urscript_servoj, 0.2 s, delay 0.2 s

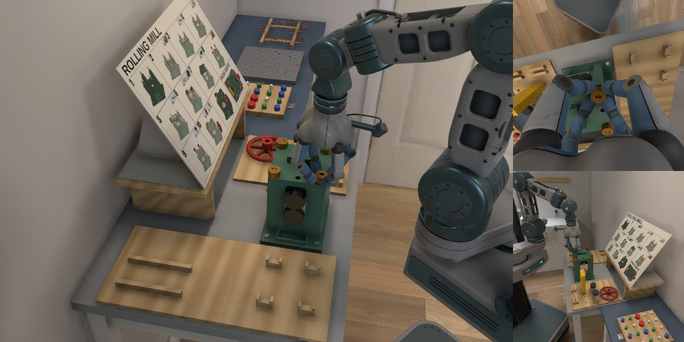R joints -75 63 -8 130 0 58 -59, 357 216 174, 0 0 -100, 32 95 0, 22, tips 0 -20 157, 20 0 157, 0 20 157, -21 0 157. Torso joints 590. Base. Camera -187 835 849, 60 -49 -63, -64 -77 0
servoj([-1.3096, 1.1011, -0.1452, 2.2728, -0.0048, 1.0121, -1.0365])
rq_move(221)
set_thumb([0.000, -0.020, 0.157])
set_index([0.020, 0.000, 0.157])
set_middle([0.000, 0.020, 0.157])
set_ring([-0.021, 0.000, 0.157])
set_torso([0.590])
set_base([0.000, 0.000, 0.0000])

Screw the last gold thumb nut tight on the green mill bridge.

servoj([-1.3622, 1.1695, -0.1166, 2.2418, 0.0024, 1.0136, -0.0815])
rq_move(245)
set_thumb([0.000, -0.017, 0.155])
set_index([0.014, 0.001, 0.154])
set_middle([0.001, 0.013, 0.154])
set_ring([-0.013, 0.001, 0.154])
set_base([0.000, 0.000, -0.0003])
